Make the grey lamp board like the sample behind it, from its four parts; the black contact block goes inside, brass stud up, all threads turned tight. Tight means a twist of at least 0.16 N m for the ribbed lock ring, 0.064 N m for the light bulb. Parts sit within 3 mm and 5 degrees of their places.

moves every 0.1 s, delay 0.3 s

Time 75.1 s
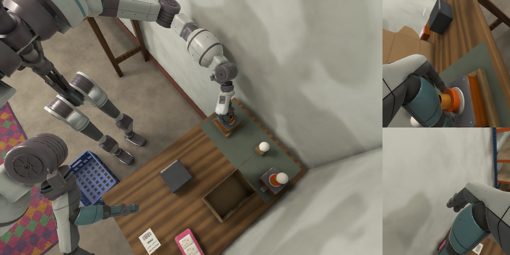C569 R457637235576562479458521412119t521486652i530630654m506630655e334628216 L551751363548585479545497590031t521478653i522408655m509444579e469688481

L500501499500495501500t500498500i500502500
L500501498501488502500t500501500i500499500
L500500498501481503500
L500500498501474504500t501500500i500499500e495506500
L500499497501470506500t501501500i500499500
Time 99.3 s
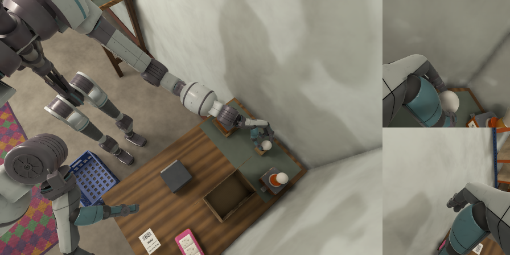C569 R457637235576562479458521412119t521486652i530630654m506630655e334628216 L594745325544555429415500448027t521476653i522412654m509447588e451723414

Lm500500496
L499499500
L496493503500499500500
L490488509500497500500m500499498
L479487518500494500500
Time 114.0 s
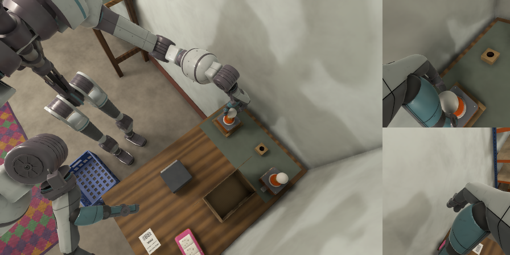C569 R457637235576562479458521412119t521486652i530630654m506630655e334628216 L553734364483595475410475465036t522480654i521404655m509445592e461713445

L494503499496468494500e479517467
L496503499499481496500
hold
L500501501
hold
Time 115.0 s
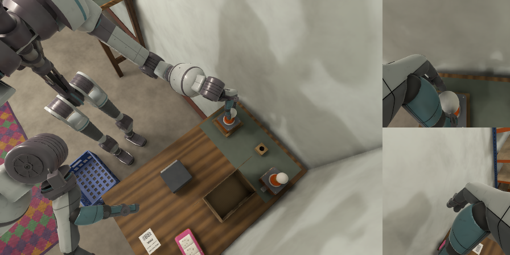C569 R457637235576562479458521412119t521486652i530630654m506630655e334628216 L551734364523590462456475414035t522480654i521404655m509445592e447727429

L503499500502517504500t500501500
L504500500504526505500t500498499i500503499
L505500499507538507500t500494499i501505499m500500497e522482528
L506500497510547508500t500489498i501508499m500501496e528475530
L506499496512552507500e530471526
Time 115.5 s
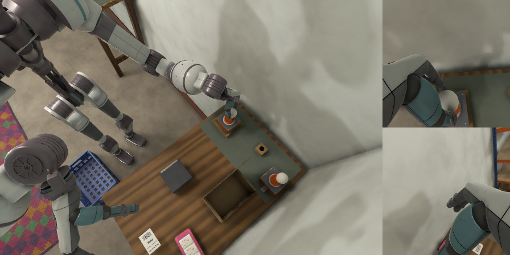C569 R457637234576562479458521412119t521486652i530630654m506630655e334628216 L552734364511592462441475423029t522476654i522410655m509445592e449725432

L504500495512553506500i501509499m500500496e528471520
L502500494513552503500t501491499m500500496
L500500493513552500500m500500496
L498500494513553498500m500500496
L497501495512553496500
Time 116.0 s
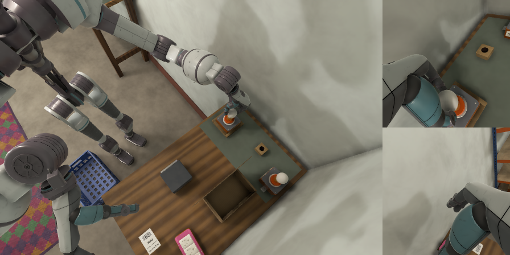C569 R457637235576562479458521412119t521486652i530630654m506630655e334628216 L553734363476597491404475491026t521474653i522410655m509446587e463712445

L495501495511552493500m500500496
L494501496509552491500
L493501498507553490500m500499497
L493501500505553489500
L493501502502552489500
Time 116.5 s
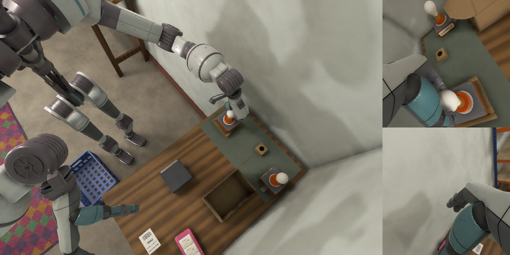C569 R457637234576562479458521412119t521486652i530630654m506630655e334628216 L552734362493595530427474563026t521475653i522410655m509446582e471701452

L493501504500551490500e499481536
L495502505498548491500e501479533
L497502506497545492500
L498502506497541494500
L498501505496536495500
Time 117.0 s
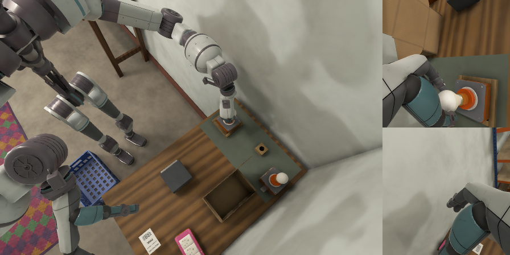C569 R457637235576562479458521412119t521486652i530630654m506630655e334628216 L551734362545587518513474596027t522475653i522410655m509445579e472693467

L499501503496528497500
L500500502498515499500
hold
L500500499
hold
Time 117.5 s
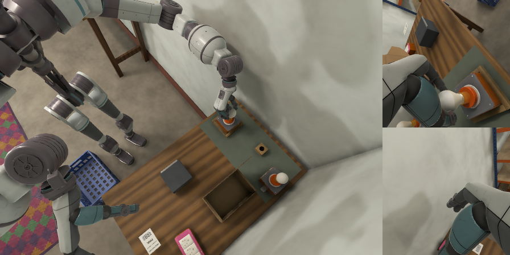C569 R457637235576562479458521412119t521486652i530630654m506630655e334628216 L550735363554582480566474571027t521475653i522411655m509445579e472687476

Lt501494499i501505499
L500499500500499500500t500499500i500501500
L500499500500498500500t500501500i500499500
L500499500500498500500
L499499499501495500500t500501500i500499500
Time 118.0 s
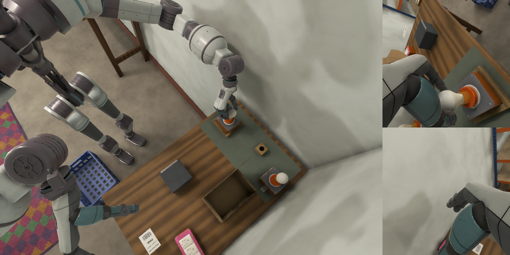C569 R457637235576562479458521412119t521486652i530630654m506630655e334628216 L550735363553582480566474570027t521475653i522410655m509445579e472687476

L499499498501489501500t500501500i500499500
L500500497502481503500t500504500i499496500
L501500496503470505500t500505500i499495500m500501505
L502499494503461507500t501504500m500502509e500511484
L503499493503455508500t501501500m500502509e499517476
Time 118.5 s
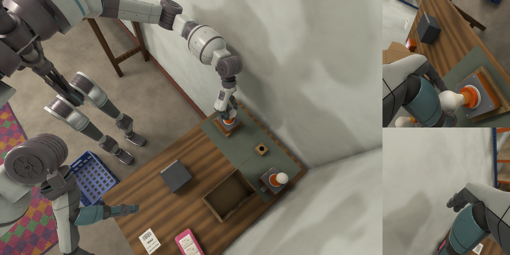C569 R457637235576562479458521412119t521486652i530630654m506630655e334628216 L550735363554583488557474578031t521478653i522409655m509445579e472687476

L504500494502452509500i500499500m500500508
L505499496500451510500
L507499498498450511500m500499503
L507499500496450511500
L506500501494450510500m500500501
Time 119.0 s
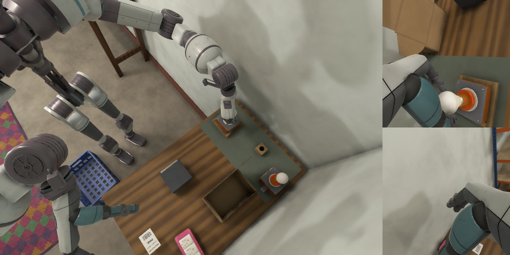C569 R457637234575562479458521412119t521486652i530630654m506630655e334628216 L551735362534590527490474596035t521481653i521404655m509447590e472693466

L506500503492450508500
L504500504491450507500
L503500506489450506500
L502500506488451504500
L500502507487451501500
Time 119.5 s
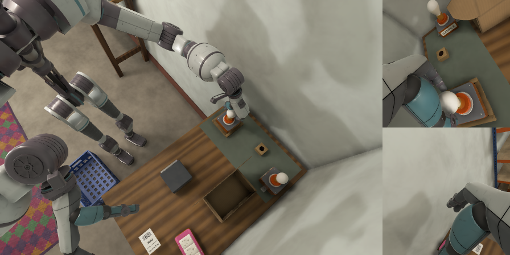C569 R457637234575562479458521412119t521486652i530630654m506630655e334628216 L553734362487596525420475555036t522481653i521404655m509446592e472700453

L498502507487451499500
L496502506488450497500
L495501505489450495500
L494502503490451493500
L493502502491453492500
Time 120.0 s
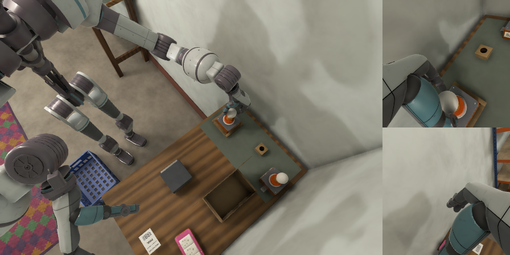C569 R457637235576562479458521412119t521486652i530630654m506630655e334628216 L553734363479596481406475476036t522481653i521404655m509446592e463711447

L493502501494460492500e475522466
L495502500497471494500
L497503499499485497500
hold
hold
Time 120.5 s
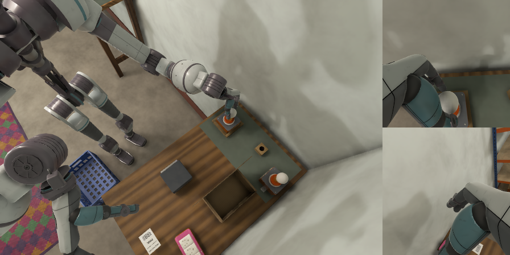C569 R457637234576562479458521412119t521486652i530630654m506630655e334628216 L552734364515591460446474420036t522481653i521404655m509446592e449725433

hold
L500500500501501500500t500497500i501503500
L500500500501502501500t500495500i501505500
L501500500500505501500t500495500i501505500
L501500500501509502500t500495500i500505500
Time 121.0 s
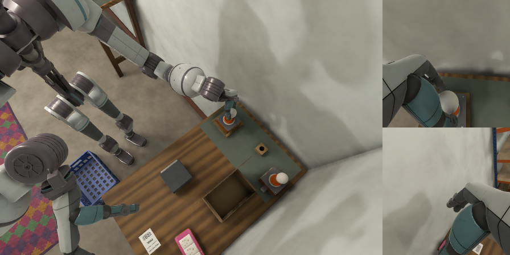C569 R457637235576562479458521412119t521486652i530630654m506630655e334628216 L551735364522590462456475414036t522481653i521404655m509446592e447727429

L502500501503518504500t499496500i500505500
L504499500504528506500t500501500i500502500
L506499499507539508500t500497499i501504499
L506500497510547508500t500493499i501507499m500500497e528474529
L506499496512552507500t500489498i501509498m500501496e530470527
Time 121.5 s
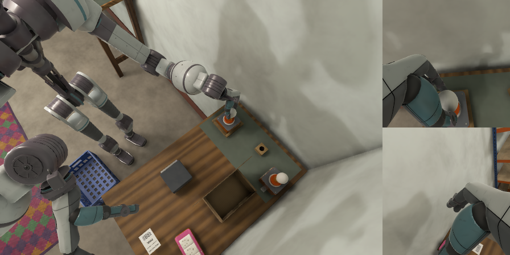C569 R457637234576562479458521412119t521486652i530630654m506630655e334628216 L551735364510592462440475424028t522476654i522409655m509446592e449725432

L504500495513553505500e528470521
L502500494513552503500t500489498i501509498m500500496e525473516
L500499493513552500500m500500496e522475514
L498500494513553497500t500490499i501510499m500500496
L497500495512553495500m500500496
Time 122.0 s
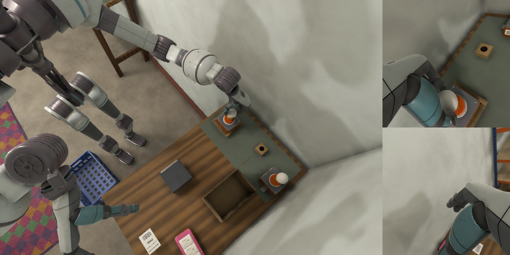C569 R457637235576562479458521412119t521486652i530630654m506630655e334628216 L553735363476597493403475492026t522475653i522411654m509447589e463712445

L495500496510552493500
L494500497509552491500m500500496
L493500499507553490500
L493501500505553489500
L493501502502552489500t501491498m500499498
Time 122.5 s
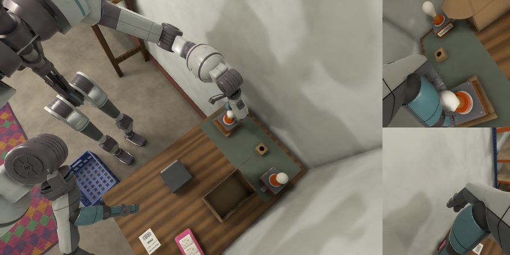C569 R457637234576562479458521412119t521486652i530630654m506630655e334628216 L552735362498594533434474571026t521475653i522411655m509446583e471701452

L493501504500551490500e499481535
L495501505498548491500e500479532
L497501506497545492500m500498499
L498501506496541494500
L499501505496536496500
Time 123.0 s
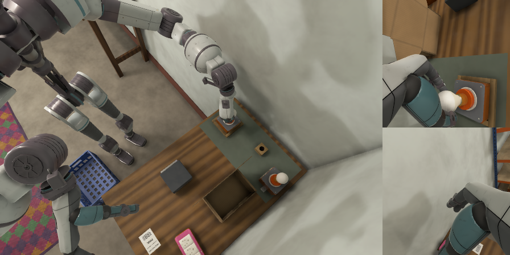C569 R457637235576562479458521412119t521486652i530630654m506630655e334628216 L550735362546587517514473595027t522475653i522411655m509446579e472693468

L500500503497527497500
L500500501498514498500
hold
hold
L500499500500499501500t500492499i501507499
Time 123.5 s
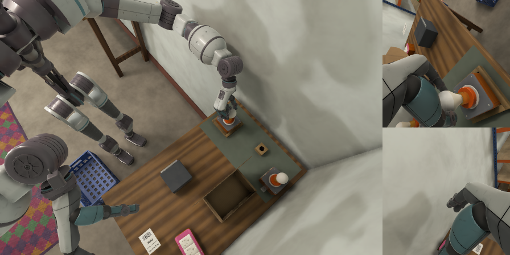C569 R457637235576562479458521412119t521486652i530630654m506630655e334628216 L550736363554582482564474572027t522475653i522411655m509444578e472687476

L500498500500498501500t500497500i500503500
L500498499500498500500t500501500i500499500
L500499499501496500500
L499499499501491501500t500501500
L499499498501484502500t500501500i500499500
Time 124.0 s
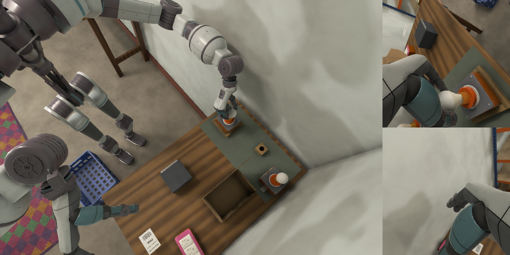C569 R457637235576562479458521412119t521486652i530630654m506630655e334628216 L550735363553582480566474571028t522476653i522410655m509444578e472687476

L500500496503473504500t500503500i499497500
L502500494503463506500t500506500i499493500m500501504e501509486
L503499493503457508500t499504500i499495500m500501507e500516478
L504500494502453509500t499501500m500500507e501517473
L505499495500451510500m500500507e502515470
